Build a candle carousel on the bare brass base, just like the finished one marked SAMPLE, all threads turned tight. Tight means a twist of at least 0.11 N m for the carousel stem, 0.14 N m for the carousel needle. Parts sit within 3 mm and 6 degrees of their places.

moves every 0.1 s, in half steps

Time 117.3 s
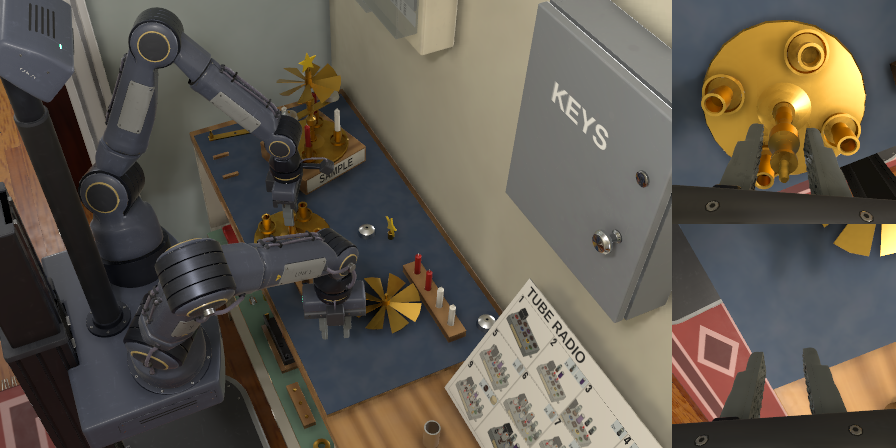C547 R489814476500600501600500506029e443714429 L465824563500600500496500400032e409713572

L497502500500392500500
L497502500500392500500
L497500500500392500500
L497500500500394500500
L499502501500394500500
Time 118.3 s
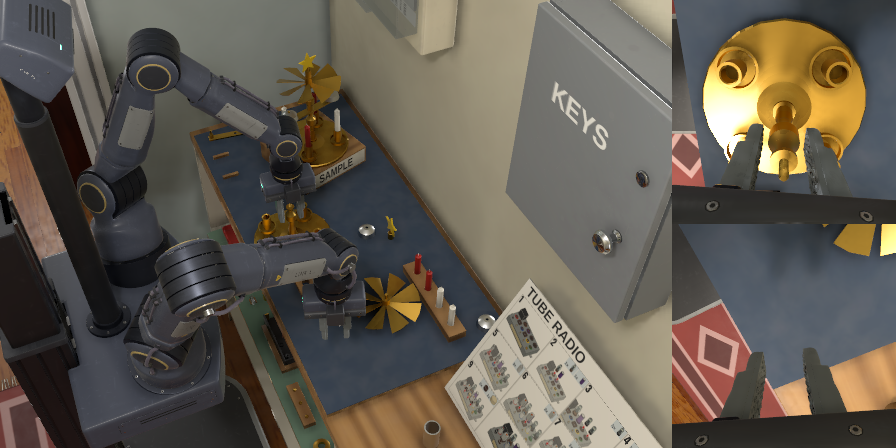C547 R489814476500600501600500506029e443714429 L465824563500600500595500532032e411711551

hold
hold
hold
L497502500501500499483
hold
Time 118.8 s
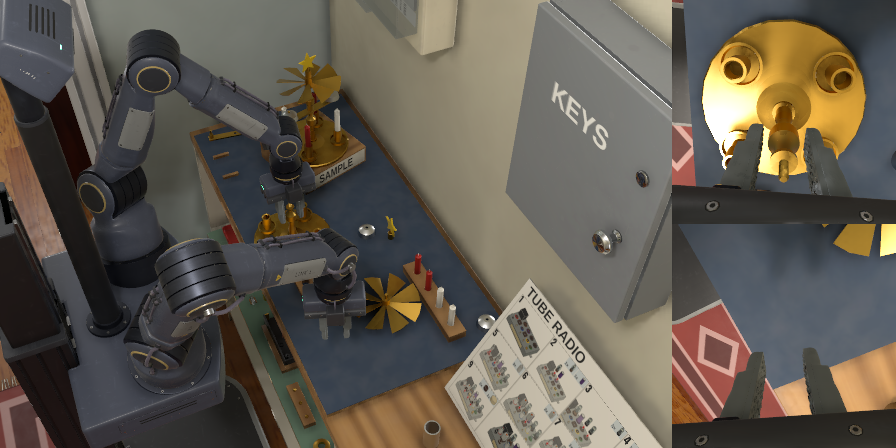C547 R489814476500600501600500506029e443714429 L465824563500600500591500541031e411711551

hold
hold
hold
hold
L497500500500526500500
L497502500500568500500
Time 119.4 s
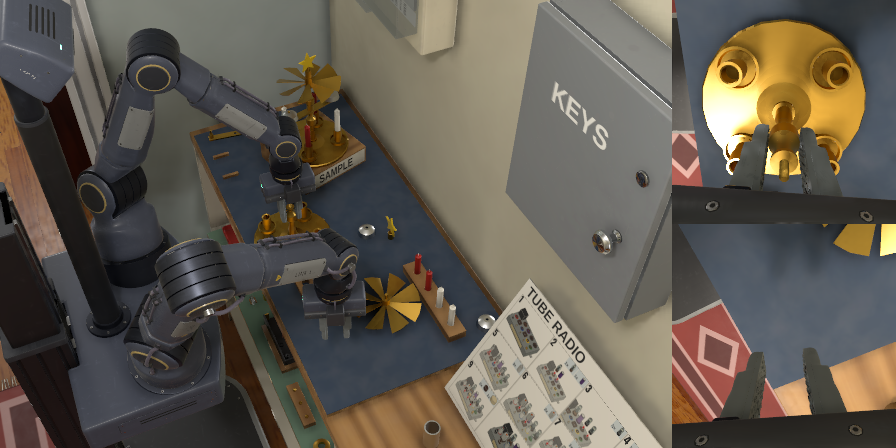C547 R489814476500600501600500506029e443714429 L465824563500600500597500526023e410711552

L497502500499596501500
L497502500499606501500
L497500500500608500500
L497500500500606500500
L497500500500604500500
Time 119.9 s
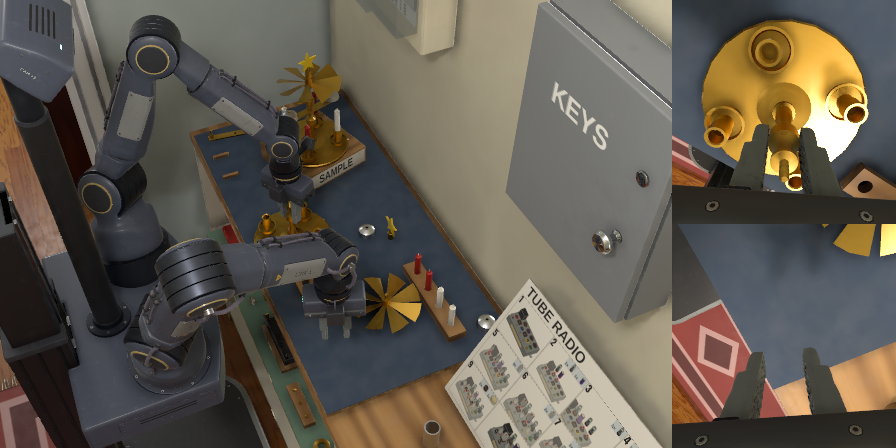C547 R489814476500600501600500506029e443714429 L464824563500600500574500432023e409711563

L499500499500606500500
L499500499500608500490
L499500499500608500500
L499500499500606500500
L499500499500606500500
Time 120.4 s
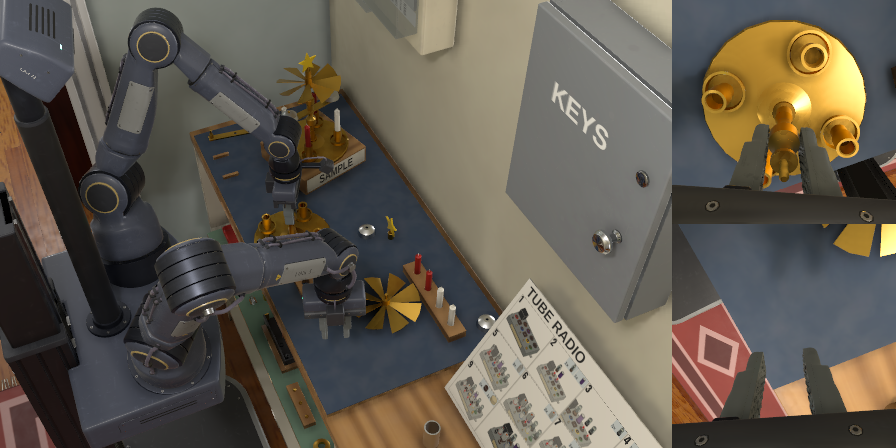C547 R489814476500600501600500506029e443714429 L464824563501600500481500402023e408713572

L499500499500606500500
L499500499500608500500
L499500499500608500500
L499500499500608500500
L499500499500608500500
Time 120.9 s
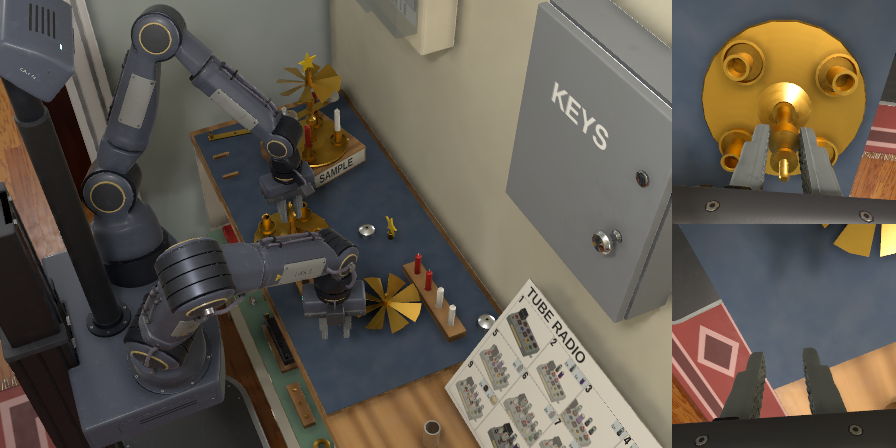C547 R489814476500600501600500506029e443714429 L465824563500600500406500466023e408715580

L499500499500608500500
L499500499500606500500
L499500499500606500500
L499500499500608500500
L499500499500608500500
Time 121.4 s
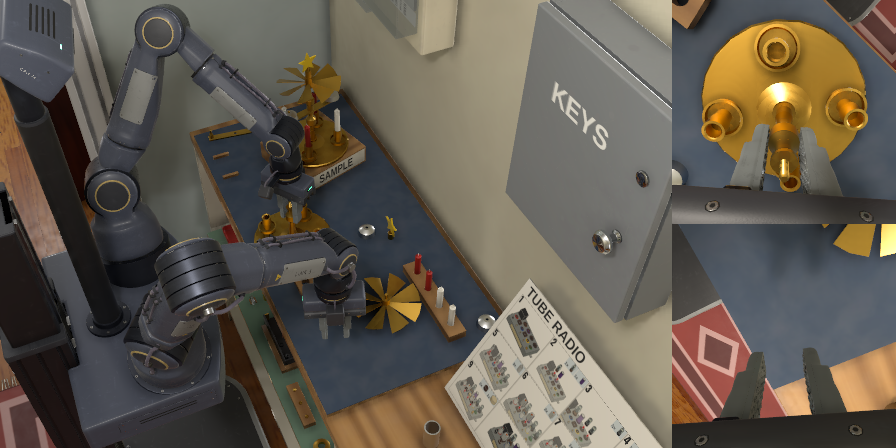C547 R489814476500600501600500506029e443714429 L465824563500600500422500562023e408718588

L499500499500610500500
L499500499500606500500
L499500499500608500500
L499500499500606500500
L497500500500582500500
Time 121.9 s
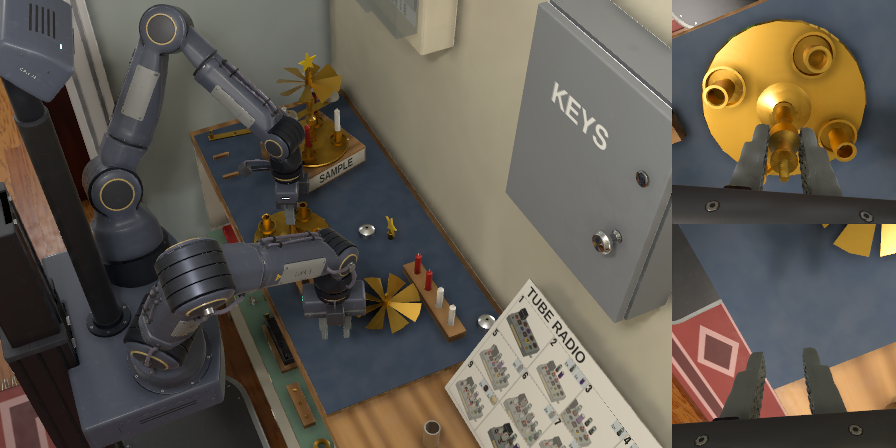C547 R489814476500600501600500506029e443714429 L465824563500600500502500600023e408723595

L497500500500540500500
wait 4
L499498499
hold
hold
L499498499500500500510
hold
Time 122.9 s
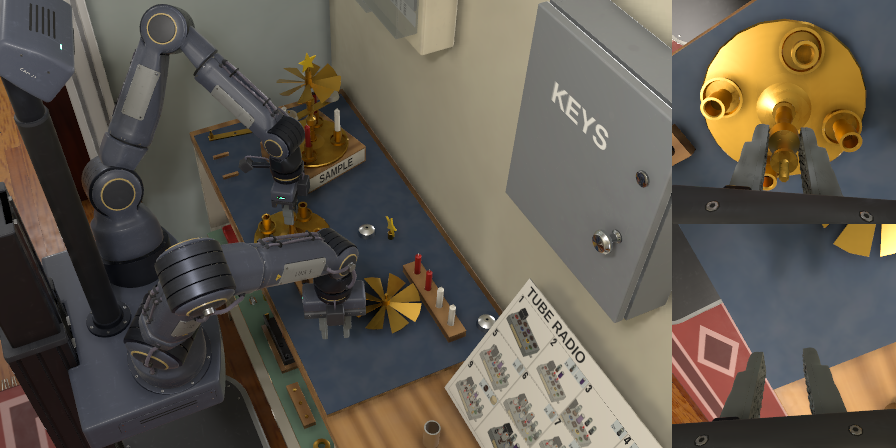C547 R489814476500600501600500506029e443714429 L465824563500600500520500598023e408724596

hold
hold
hold
hold
L497502500500474500500
